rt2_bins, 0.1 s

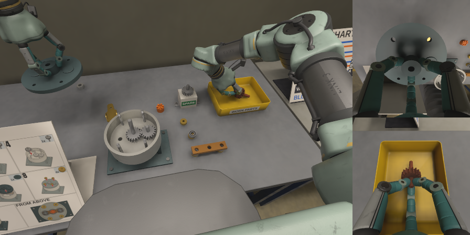R 586 -360 57, 0 -68 -74, -87 37 -34, 5, tips 0 -11 146, 9 6 146, -9 5 147. L 589 275 260, 0 0 -100, 50 -87 0, 33, tips 0 25 145, 22 -12 146, -21 -12 146. Camera 102 -13 569, 60 -11 -79, -18 -98 0

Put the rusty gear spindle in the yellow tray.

0 128 129 127 128 128 128 228 128 128 128 128 128 128 128 128 128 128 128 128 128 128 128 222 128 128 128 128 128 128 128 128 128
